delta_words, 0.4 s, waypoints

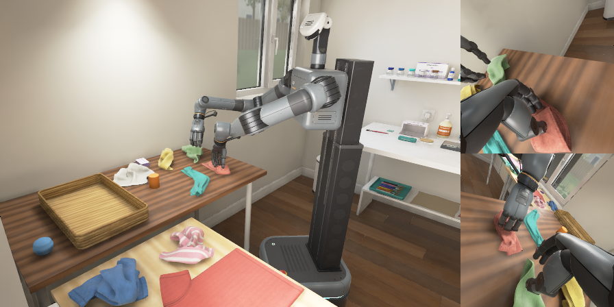R -166 537 1558, 0 100 -1, -16 -1 -99, 40, tips 17 18 124, 26 76 124, 6 75 125, -15 75 121. L -34 606 1406, 9 97 -25, 33 -26 -91, 25, tips 17 -26 123, 25 -67 124, 6 -68 124, -14 -68 121. Base. Camera 1378, 1 36 93, 100 -2 0

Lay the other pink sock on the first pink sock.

R right 0t500500500i500500500m500500500r500500500 L right 2 down 2 near 3 tipaway 0 close 11t501489498i500504499m500503499r500505500 B500500500
